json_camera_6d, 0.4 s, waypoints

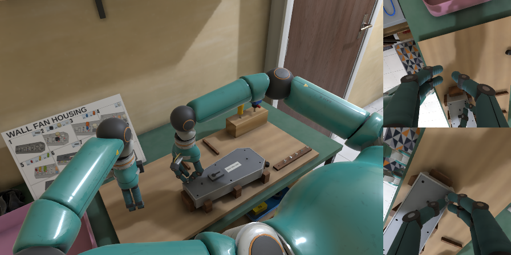R -12 161 813, 4 79 62, -92 -21 33, 3, tips 0 -11 145, 12 9 147, -12 8 146. L -154 199 688, 7 79 60, -25 -57 78, 16, tips 0 17 146, 12 -16 147, -12 -15 146. Base. Camera 736, -7 -79 -60
{"right": {"position": [-0.012, 0.161, 0.813], "rotation": [-0.382, 0.582, -0.717, -0.923, -0.205, 0.325], "gripper": 0.003, "thumb": [0.000, -0.011, 0.145], "index": [0.012, 0.009, 0.147], "middle": [-0.012, 0.008, 0.146]}, "left": {"position": [-0.154, 0.199, 0.688], "rotation": [-0.965, 0.210, -0.158, -0.253, -0.570, 0.782], "gripper": 0.016, "thumb": [0.000, 0.017, 0.146], "index": [0.012, -0.016, 0.147], "middle": [-0.012, -0.015, 0.146]}, "base": [0.000, 0.000, 0.000]}

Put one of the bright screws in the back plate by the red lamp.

{"right": {"position": [-0.014, 0.162, 0.815], "rotation": [-0.390, 0.581, -0.714, -0.920, -0.220, 0.324], "gripper": 0.001, "thumb": [0.000, -0.010, 0.144], "index": [0.012, 0.008, 0.146], "middle": [-0.012, 0.008, 0.146]}, "left": {"position": [-0.154, 0.199, 0.688], "rotation": [-0.965, 0.210, -0.158, -0.253, -0.570, 0.782], "gripper": 0.017, "thumb": [0.000, 0.017, 0.146], "index": [0.012, -0.016, 0.147], "middle": [-0.012, -0.016, 0.146]}, "base": [0.000, 0.000, 0.000]}
